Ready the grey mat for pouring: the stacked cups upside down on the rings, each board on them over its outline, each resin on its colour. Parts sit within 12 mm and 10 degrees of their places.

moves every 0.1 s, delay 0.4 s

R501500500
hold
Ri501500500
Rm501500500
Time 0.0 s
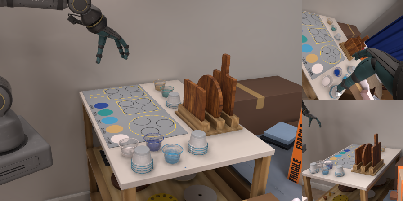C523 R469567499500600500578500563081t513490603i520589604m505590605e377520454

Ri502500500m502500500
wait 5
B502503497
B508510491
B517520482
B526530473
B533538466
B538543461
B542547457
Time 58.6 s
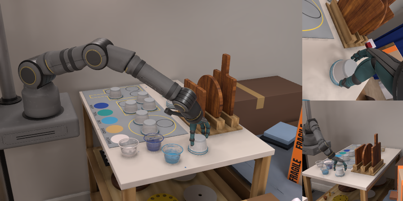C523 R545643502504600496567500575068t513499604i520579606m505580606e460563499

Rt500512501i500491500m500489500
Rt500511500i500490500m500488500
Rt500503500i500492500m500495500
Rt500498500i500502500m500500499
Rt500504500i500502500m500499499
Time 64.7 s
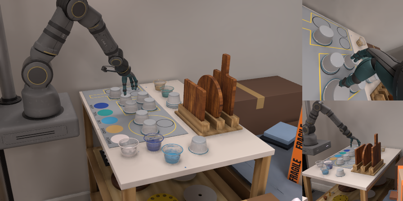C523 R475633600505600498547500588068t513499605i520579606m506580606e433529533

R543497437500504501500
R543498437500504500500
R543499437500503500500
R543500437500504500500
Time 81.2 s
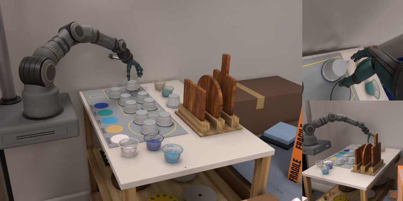C523 R478636658505600496567499574068t513499605i520579606m506580606e419562576

R550498448500512500500
R549500447500511500500
R548503446500511500500
R547505446500510500500
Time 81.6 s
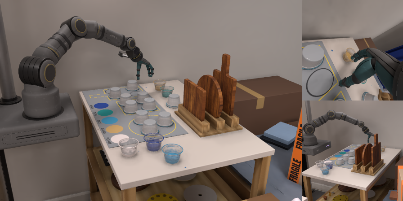C523 R492630645505600496576499565068t513499605i520579606m506580606e423556572

R547507446500510500500
R545508447500510500500
R540508452500509500500
R533507461500507500500
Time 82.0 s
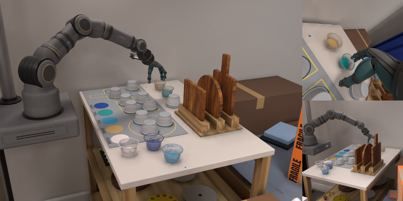C523 R507630629504600495583500555068t513499605i520579606m506580606e430554568

R522505474
R512503485
hold
hold
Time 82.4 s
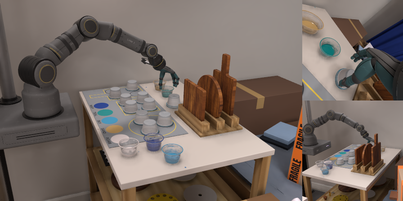C523 R523632611503600495589500545068t513499605i520579606m506580606e437555563

hold
R500499499
R500501499
R500509499
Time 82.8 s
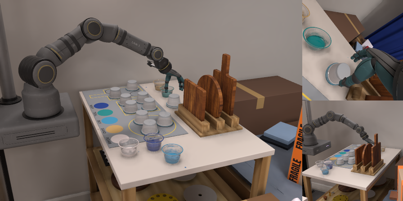C523 R529634605503600495591500542068t513499605i520579606m506580606e441556561

R501519499
R501527499
R500530499
R500523499
hold
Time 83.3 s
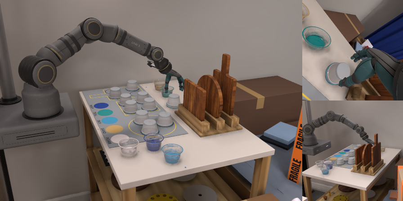C523 R529634605503600495591500542068t513499605i520579606m506580606e441556561

hold
hold
hold
hold
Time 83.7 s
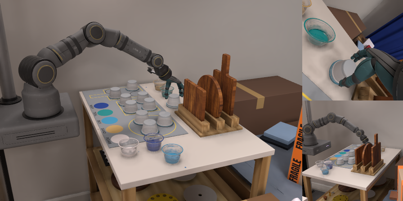C523 R529642605503600494591500542068t513499605i520579606m506580606e443561562

Rt500504500i500497500m500495500
Rt500510500i500491500m500489500
Rt500510500i500490500m500488500
Rt500509500i500492500m500495500
Rt500499500i500502500
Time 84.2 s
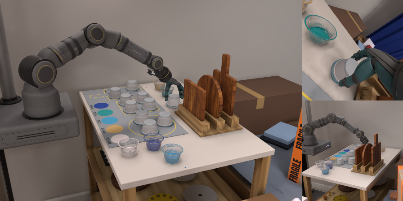C523 R529644605503600495591500542068t513499605i520579606m506580606e443561562

Rt500504500i499501500m500498499
Rt500507500i499499500m500496499
Rt500508500
R500492499i500497500
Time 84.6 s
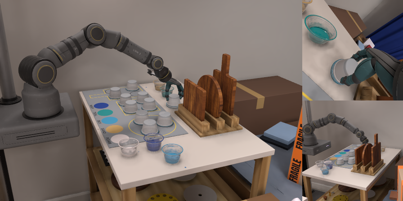C523 R529644605503600495591500542053t513505605i520571606m506571606e443561562

R500479499m500495500
R497463502
R491449507500501500500
R478448516500502500500
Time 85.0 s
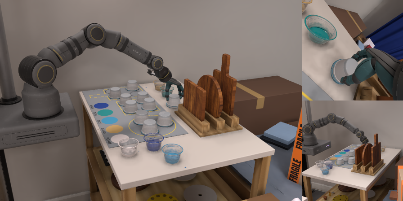C523 R529644605503600495591500542053t513506605i520572606m506571605e443561562

R463457527500503500500
R451471537500503500500
R443481543500504500500
R440489546500504500500
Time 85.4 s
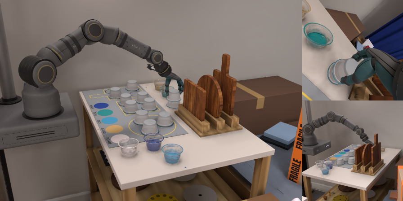C523 R528636605503600495591500542053t513506605i520572606m506571606e441557561

R439494547500504500500e453504525
R440500548500504500500
R440504549500504500500
R444513547
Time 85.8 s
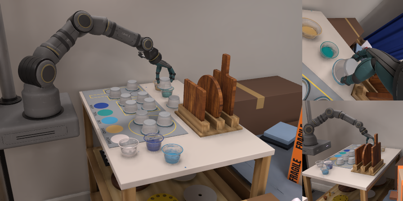C523 R515625615503600495592499539053t513506605i520572606m506571606e429550565

R449524542500503500500
R461538532
R476549520
R488551510
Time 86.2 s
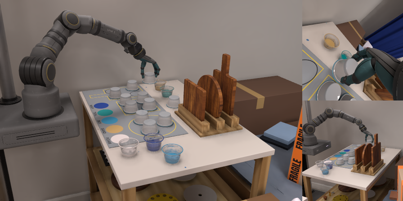C523 R497624630503600494594499535053t513506605i520572606m506571606e415552573

R496544503
R499530500
R500517499
hold
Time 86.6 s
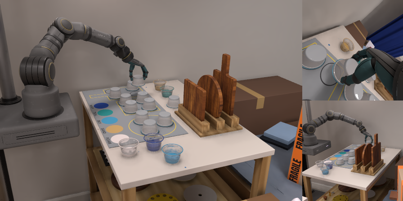C523 R483633641503600494595499532053t513506605i520572606m506571606e408560578

hold
hold
hold
Rt500506500m500496499
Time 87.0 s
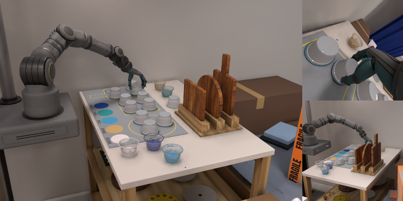C523 R482645642503600494595499532053t513506605i520572606m506571606e408567580

R501498499t500502500i500499500m500499500
Rt500499500i500501500m500501500
R501497499t500498500i500502500m500501500
R500497499t500498500i500503500m500502500
R500495499t500498500i500503500m500503500
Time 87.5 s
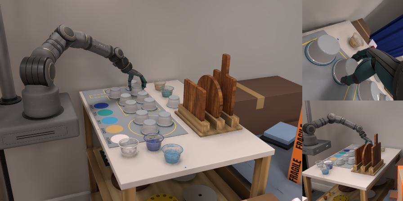C523 R482645642503600494595499532053t513506605i520572606m506571606e408567580

R500487499t500495500i500505500m500506500
R503477497t500496500m500507500
R513470490m500505500
R526468480t500498500i500502500
